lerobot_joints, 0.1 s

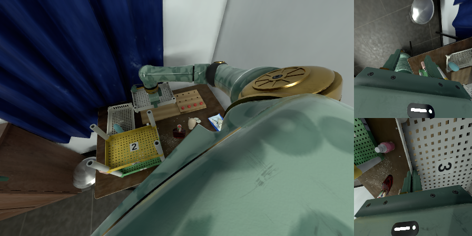R joints 53 45 -64 87 95 -102 8, 476 -292 167, 0 0 -100, 87 -49 0, 2. L joints 61 50 -56 89 106 -113 -82, 512 328 278, 8 -4 -100, 48 -87 7, 63. Torso joints 430. Base. Head -47 57. Camera 86 -52 704, 37 -40 -84, -74 -68 0
{"right_j1.pos": 53.4, "right_j2.pos": 45.1, "right_j3.pos": -64.1, "right_j4.pos": 87.3, "right_j5.pos": 94.8, "right_j6.pos": -101.7, "right_j7.pos": 8.3, "right_grip.pos": 2, "left_j1.pos": 61.2, "left_j2.pos": 49.7, "left_j3.pos": -55.7, "left_j4.pos": 89.0, "left_j5.pos": 106.1, "left_j6.pos": -113.4, "left_j7.pos": -82.0, "left_grip.pos": 58, "t1.pos": 429.7, "forward.pos": 0.0, "left.pos": 0.0, "turn_left.pos": 0.0, "pan.pos": -47.4, "tilt.pos": 56.7}

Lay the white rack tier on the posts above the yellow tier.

{"right_j1.pos": 59.8, "right_j2.pos": 46.3, "right_j3.pos": -65.8, "right_j4.pos": 96.3, "right_j5.pos": 103.7, "right_j6.pos": -110.9, "right_j7.pos": 20.2, "right_grip.pos": 0, "left_j1.pos": 61.2, "left_j2.pos": 49.7, "left_j3.pos": -55.7, "left_j4.pos": 89.1, "left_j5.pos": 106.1, "left_j6.pos": -113.3, "left_j7.pos": -82.0, "left_grip.pos": 58, "t1.pos": 429.7, "forward.pos": 0.1, "left.pos": 0.1, "turn_left.pos": 0.0, "pan.pos": -47.4, "tilt.pos": 56.7}
